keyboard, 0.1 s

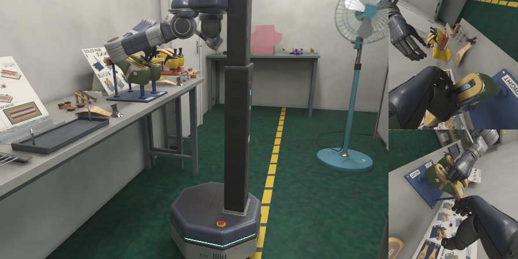R -236 80 1910, -48 86 16, -32 0 -95, 70, tips 15 4 124, 21 89 125, 4 89 125, -13 90 122, -27 90 109. L -269 161 1701, -39 91 15, -24 5 -97, 1, tips 18 -34 106, 19 -56 108, 6 -45 63, -10 -43 56, -22 -41 51. Base. Camera 1203, -1 32 95, 100 3 0

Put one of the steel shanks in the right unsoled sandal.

L> f1 x1 thumb 0 3 1 index 0 -1 1
